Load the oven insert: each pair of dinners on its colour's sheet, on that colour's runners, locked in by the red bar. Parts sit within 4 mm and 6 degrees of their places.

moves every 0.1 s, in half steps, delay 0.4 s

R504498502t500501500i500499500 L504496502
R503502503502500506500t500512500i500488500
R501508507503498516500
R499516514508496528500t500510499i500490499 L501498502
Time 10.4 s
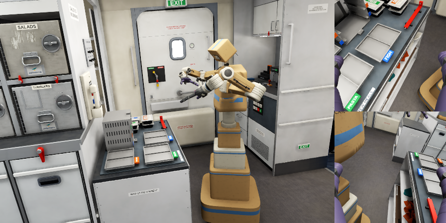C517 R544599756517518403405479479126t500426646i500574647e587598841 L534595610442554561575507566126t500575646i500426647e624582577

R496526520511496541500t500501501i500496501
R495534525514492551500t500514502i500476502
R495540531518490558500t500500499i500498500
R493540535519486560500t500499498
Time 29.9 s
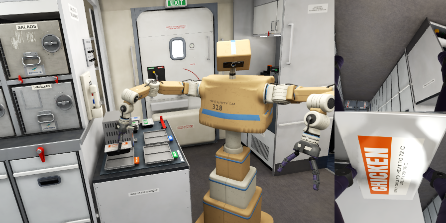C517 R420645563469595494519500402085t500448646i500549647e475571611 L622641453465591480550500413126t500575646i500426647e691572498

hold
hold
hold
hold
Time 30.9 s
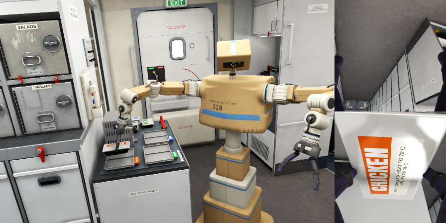C517 R419645563468595495516500401085t500448646i500549647e476572607 L622641454465591480550500413126t500575646i500426647e691572498

R513540502
R514558504501500502500
R513560502
R510554502500500503500
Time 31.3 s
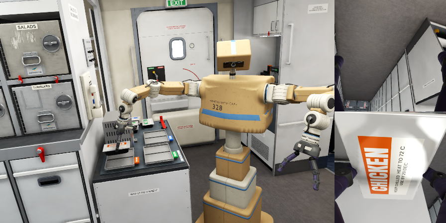C517 R419645563468595495516500401085t500448646i500549647e476572608 L622641454465591480550500413126t500575646i500426647e691572498

R507544505
R504530505
R503516503t500510500i500486500
R503506503t500503500i500495500
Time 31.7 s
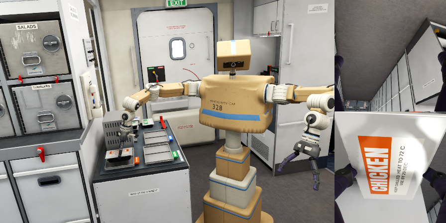C517 R421657563467594496516501401085t500448646i500549647e474577609 L622641454465591480550500413126t500575646i500426647e691572498

Rt500499500i500501500
Rt500498500i500502500
Ri500502500
hold
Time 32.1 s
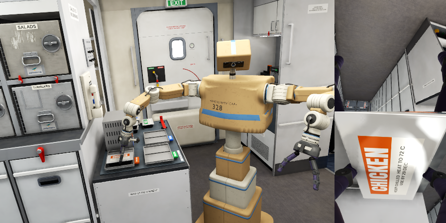C517 R421664563467594496516501401085t500448646i500550647e474582609 L622641454465591480550500413126t500575646i500426647e691572498

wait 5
R501496502
hold
hold
hold
R501472504
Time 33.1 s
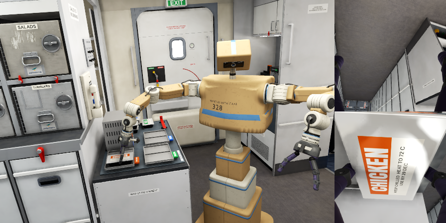C517 R422664563467594496516501401090t500446646i500552647e474582609 L622641454465591480550500413126t500575646i500426647e691572498

R504444505t500495500i500505500
R515420505t500494500i500507500
R532414510
R560432515498502501500e493446532
